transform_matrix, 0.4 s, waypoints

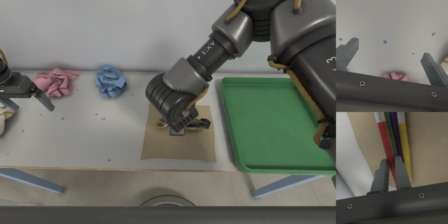R 446 -28 54, 47 -1 -88, -88 2 -47, 12. L 445 451 137, 0 0 -100, 0 100 0, 110. Base. Head 0 55. Camera 122 0 569, 57 0 -82, 0 -100 0
right matrix: -0.018 -0.884 0.466 0.446 -1.000 0.015 -0.010 -0.028 0.002 -0.466 -0.885 0.054; gripper: 0.012
left matrix: -1.000 -0.001 0.000 0.445 -0.001 1.000 0.000 0.451 0.000 0.000 -1.000 0.137; gripper: 0.110
base: 0.000 0.000 0.000
head: 0.001 0.959

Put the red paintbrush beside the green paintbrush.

right matrix: -0.017 -0.885 0.466 0.442 -1.000 0.014 -0.008 -0.017 0.001 -0.466 -0.885 0.038; gripper: 0.010
